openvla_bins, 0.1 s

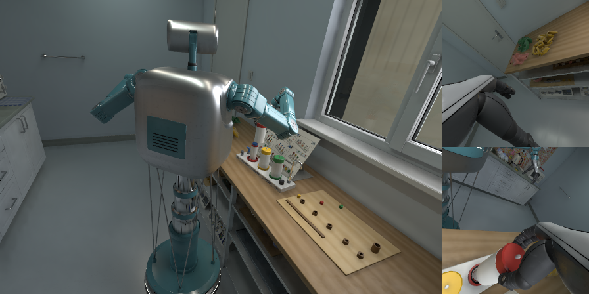R 250 -139 1390, -7 90 42, -91 -23 34, 53, tips 15 13 124, 24 81 125, 6 81 125. L -478 -250 1497, -8 90 43, -38 37 -85, 96, tips 15 12 123, 21 -106 124, 4 -106 125. Base. Camera 741, 8 -90 -43

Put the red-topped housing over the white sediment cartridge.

123 130 133 128 121 124 101 128 128 128 128 128 128 128 128 128 128 128 128 128 128 128 255 128 128 128 128 128 128 128 128 128 128 128 128
